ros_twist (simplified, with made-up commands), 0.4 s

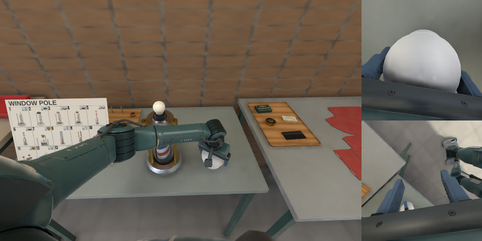R 330 -311 430, -1 0 -100, -100 9 1, 64. L 571 68 76, 25 -5 -97, 20 98 0, 99. Base. Head 22 41. Camera 107 31 672, 70 28 -66, 38 -93 0

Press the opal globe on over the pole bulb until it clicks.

right_twist: {linear: {x: 0.000, y: 0.000, z: 0.000}, angular: {x: 0.00, y: 0.00, z: 0.00}}
right_gripper: {position: 0.064}
left_twist: {linear: {x: -0.041, y: 0.084, z: 0.244}, angular: {x: 0.01, y: 0.02, z: -0.25}}
left_gripper: {position: 0.096}
cmd_vel: {linear: {x: 0.000, y: 0.000}, angular: {z: 0.000}}
head: {pan: 0.00, tilt: 0.00}
